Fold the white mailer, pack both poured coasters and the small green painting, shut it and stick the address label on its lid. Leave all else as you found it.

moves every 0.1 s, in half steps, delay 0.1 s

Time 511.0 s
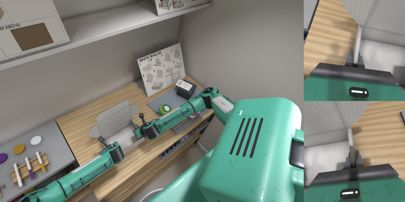C550 R488739386461579548578500563010e588665399 L444739352462580546577500563009e406665263

R498536500505498503500
hold
hold
hold
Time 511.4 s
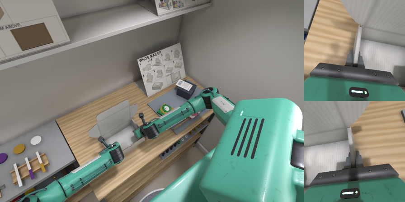C550 R488740386462580546578500563010e587665399 L444739352462580546577500563009e406665263

hold
hold
hold
R498534502513498502500
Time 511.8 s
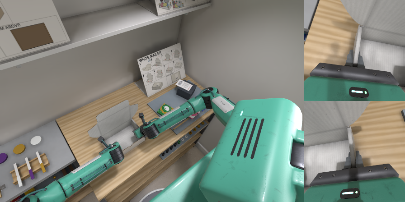C550 R488740386462580546577500563010e587665399 L444739352462580546577500563009e406665263

R501536504514498498500e486518490
R501536504514498500500e486518490
hold
hold
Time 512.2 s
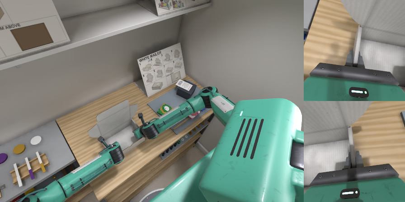C550 R488740386464581547577497564010e586664399 L444739352462580546577500563009e406665263

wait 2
R498518502507502507512 L494510499507498507513
R496500501504502511500 L494502499
R496490501506500511500 L494494499
R498484502 L494490499e498494498
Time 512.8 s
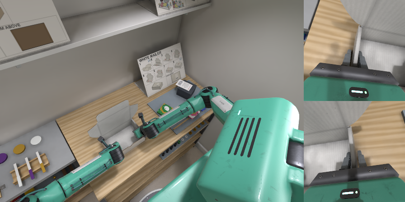C550 R488739386462580546577500564022e588664399 L444739352462580547577500563022e406666262

R500480500 L496484499505500503500
R500480498 L500480498
R502486498 L501486496
hold
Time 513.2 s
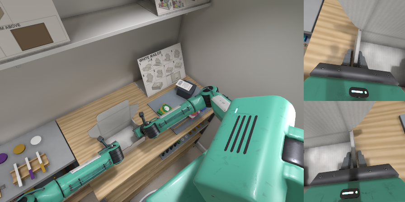C550 R487735386460578548577500564022e589663399 L443735353461578549577499563022e405664262

hold
hold
hold
L502500500
R502502500 L504502499
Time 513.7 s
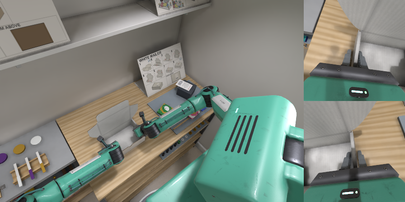C550 R488735386460578548577500564022e589663399 L443735353460578549577500564022e405664262

R502504500
hold
hold
hold
R502482498491500493500e491478510 L502482498491500493500
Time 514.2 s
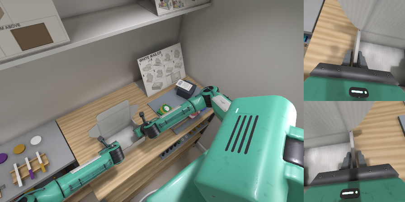C550 R488736387460578548577500564022e589663399 L444735353460578549577500564022e405664262

R504464497481500485500e487460517 L501464496481500485500
R504456497479500481500e487456517 L504456497479500481500
R503460495479500481500e486460515 L505458495479500481500
R503458495477502482500 L503456495479500481500
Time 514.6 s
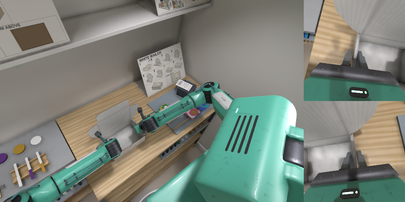C550 R488729386469587538577500564022e587654403 L444728352469587538577500564022e402656264

R511458496479500481540 L503458493479504481478
R546462508483494483540 L507470491488526490500
R585468520485488484540 L510482486501548496500e483470470
R603472533487486486540 L513488483508556499500
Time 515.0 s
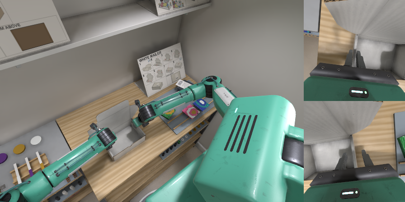C550 R495720387480595523575499566069e594647406 L445721351483594531585499553000e399650261

R603476543487484486533 L515488483508558501500
R591488557487484486500e583460500 L513490483508558501500
R581496571487486486500 L511490482506558499500
R575500581487486486500 L509490480506558499500
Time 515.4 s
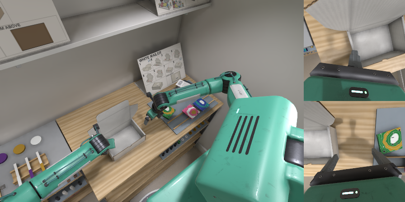C550 R516716398488599512566499575110e613638405 L448719347498591540599497511000e395644251

R573502581489486486500 L511488482508558499500e489468469
R573502581489484486500 L512488486508560499500
R570502577489486486500 L507490493508560499500
R551500558492492491500 L502496502508558499500
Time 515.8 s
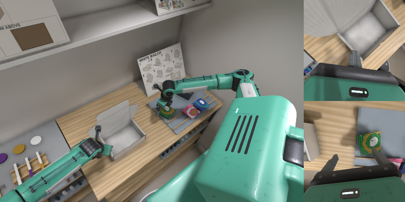C550 R532717416497600502557500582110e623635403 L450716344518589542594496467000e393638246

R530500535 L500500512508558501500
R515500518 L498502514508560501500
R510498509502500500500e496492503 L498502513506556499500
Re494492503 L499502506504534499500
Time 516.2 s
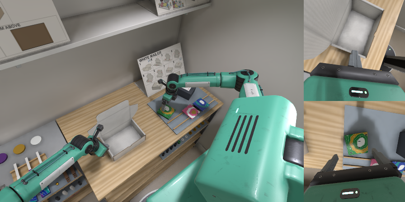C550 R538717423500600499555501583110e625634403 L449717347535587535571499430000e393637249

hold
L502498498
hold
hold
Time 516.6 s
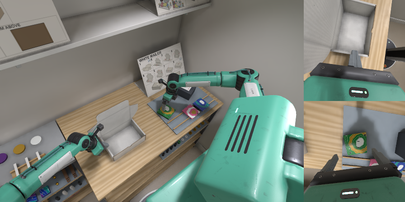C550 R538717424500600500555500583110e625633403 L449717348539586532564500423000e393637250

hold
hold
R500498498 L500498498
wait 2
R503532506
R504566511500502500500
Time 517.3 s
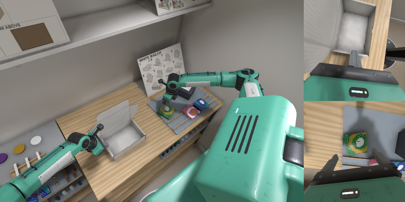C550 R538718424500600500555500583110e624635403 L449717348539586532564500423000e393637250

R504580510 L500500498
R501576504
R500560500
R500540498
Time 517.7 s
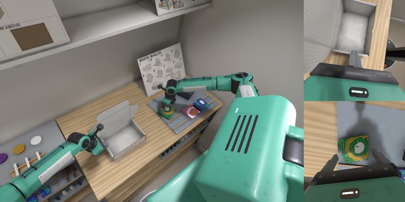C550 R539735426500600499556500583110e620642403 L449717348539586532564500423000e393637250

R502524498
R502518498502502500500
R500510498
R500504498
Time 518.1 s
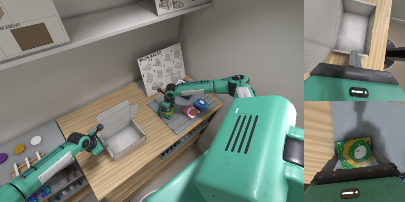C550 R539741426500600500557500582110e619644403 L449717348539586532564500423000e393637250

hold
hold
R502500498500500500483
hold
hold
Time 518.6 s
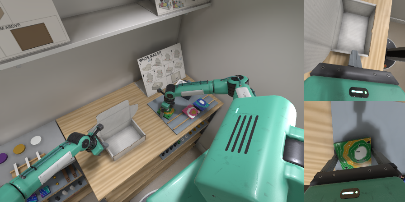C550 R539741426500600500557500582100e619645403 L449717348539586532564500423000e393637250

hold
hold
R500500498500500500492
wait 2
R502446498e507472505
R499394496e521452504
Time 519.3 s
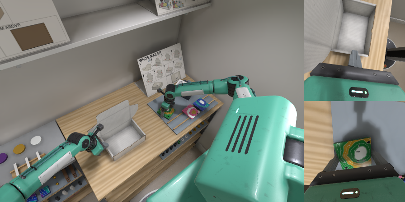C550 R539741425500600500557500582099e619645403 L449717348539586532564500423000e393637250

R494372491500502500500e519446505
R486384476500506500500
R459420450500510500500
R434462422500514500500
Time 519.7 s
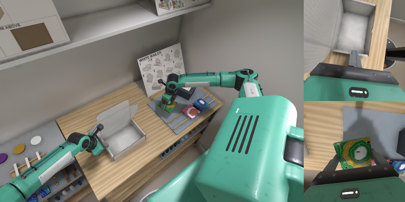C550 R534714420500600500560500580099e623633404 L449717347539586532564500423000e393637250

R421488406500516500500
R419500404500514500500e423512515
R417502407500514500500e413512513
R412500412500514500500e404518508
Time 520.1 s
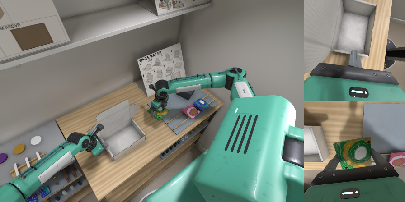C550 R516714400500600501569499572099e606636407 L449717348539586532564500423000e393637250

R407500419498514500500e395524502
R402502426498514500500e392522496
R400500428500512502500e387518489
R400500428500508502500e385518481
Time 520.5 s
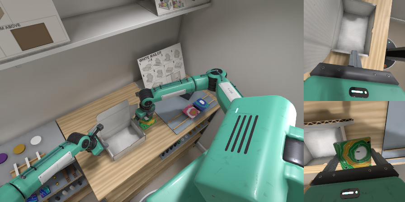C550 R494714384501600500576500565099e583640407 L449717348539586532564500423000e393637250

R400500428500504502500e386516475
R403506431e391518468
R419534441e404530462
R440568456e428546460
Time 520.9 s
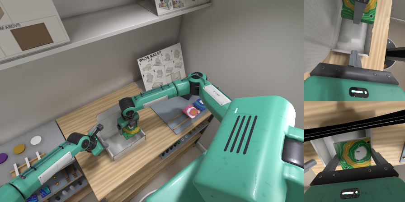C550 R473718370501600500577499563099e559645400 L449717347539586532564500423000e393637250

R470598477e457556465
R493610493e483556472
R504584501
R505548503
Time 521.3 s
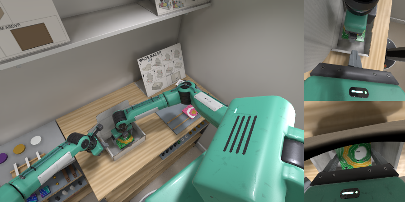C550 R469738366500600500578500563099e553656394 L449717347539586532564500423000e393637250

R504524501
R504514501500500500511
R504506501
hold
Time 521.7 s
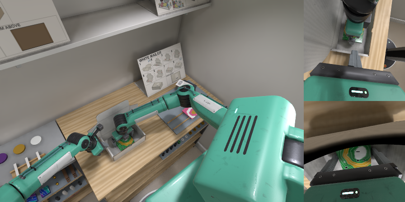C550 R469742366500600500577500563110e553658393 L449717347539586532564500423000e393637250

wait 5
R504498499
hold
hold
R504460499
R504422499
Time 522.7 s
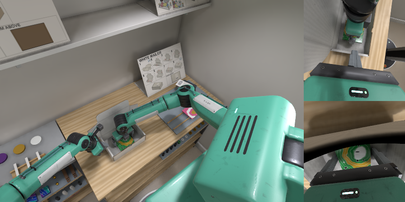C550 R469739367500600500577500563110e554656394 L449717347539586532564500423000e393637250

R504408499
R506412501e505452519
R522422512
R543438527
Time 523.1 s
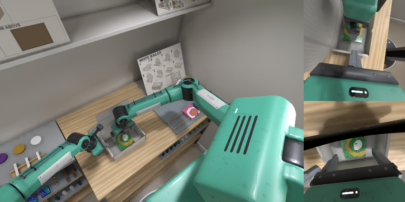C550 R471720368500600500577500563110e557646399 L449717347539586532564500423000e393637250

R561462538
R573484544500502500500
R577496546500508500500
R577500546500516500500e576488519
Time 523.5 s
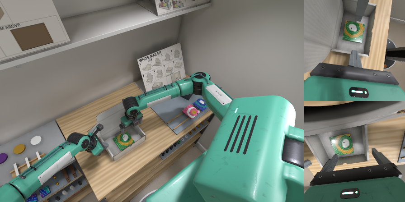C550 R486715377500600500579500561110e573643405 L449717347539586532564500423000e393637250

R575500546500526500500
R575498548500532498500
R575498546500536498500
R577500546500538500500
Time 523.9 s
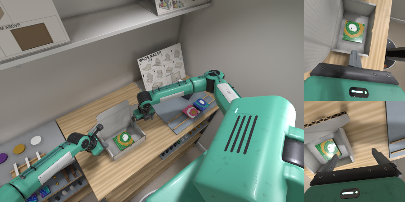C550 R502715387500600500591500541110e591642407 L449717347539586532564500423000e393637250

R578500543500536500500
R580498541500536500500e579490497
R579498537500536500500e578490493
R579500537500538500500e577492489
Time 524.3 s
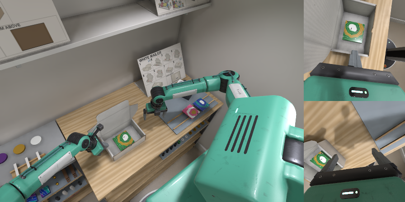C550 R519716397500600500599500515110e610640406 L449717347539586532564500423000e393637250

R581502537500538500500e575492485
R581500535500536500500e574488483
R581500533500536500500e574488479
R581500535500536500500e571490476
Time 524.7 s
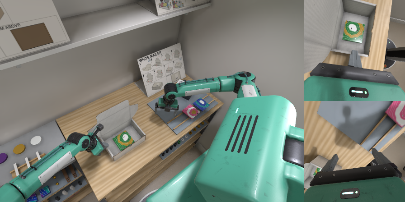C550 R537716404500600500599500486110e627637401 L449717348539586532564500423000e393637250

R583500534500536500500e567488474
R583500532500536500500e566486472
R581498533500536500500e562484471
R579498535500536500500e556486470
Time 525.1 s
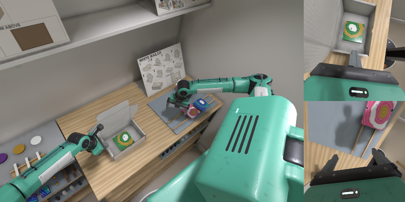C550 R555716412500600500591500459110e643634395 L449717348539586532564500423000e393637250

R579500535500538500500e552482471
R581500535500538500500
R581500535500536500500
R576500532500534500500
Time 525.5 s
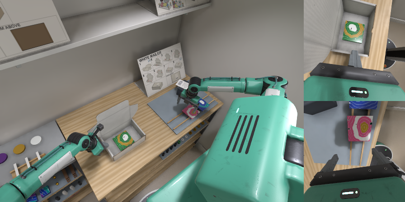C550 R573717420500600500576500435110e655630387 L449717348539586532564500423000e393637250

R561500522500520500500
R539498516
R522498508
R511498502
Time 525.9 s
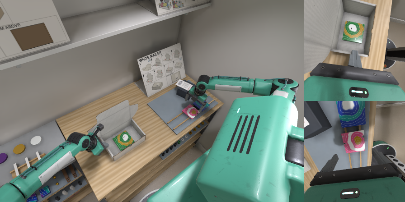C550 R582717424499600500570500428110e659629383 L449717348539586532564500423000e393637250

hold
hold
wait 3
R497498496
hold
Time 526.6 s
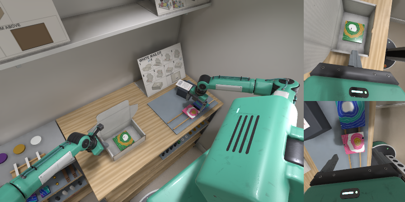C550 R583717424500600500570500429110e660628383 L449717348539586532564500423000e394637250

hold
R500496498
hold
R500502498500502500500
R505526503
R510554509
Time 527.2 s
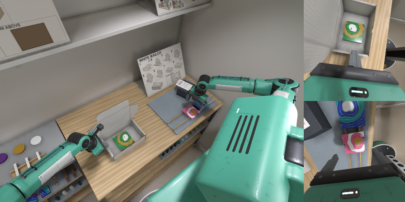C550 R583717424500600500570500428110e660628383 L449717348539586532564500423000e393637250

R507566507502502500500
R503566504
R500552500
R500538498
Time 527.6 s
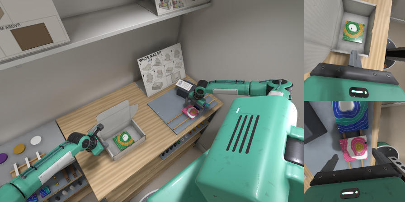C550 R584731426500600500569500427110e657633385 L449717348539586532564500423000e393637250

R502526498
R500516498
R500510498
hold
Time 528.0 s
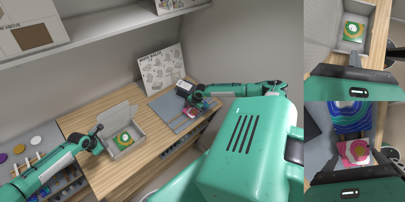C550 R584738426500600500569500427110e654635387 L449717348539586532564500423000e393637250

R499500496
R499498496500500500477
hold
hold
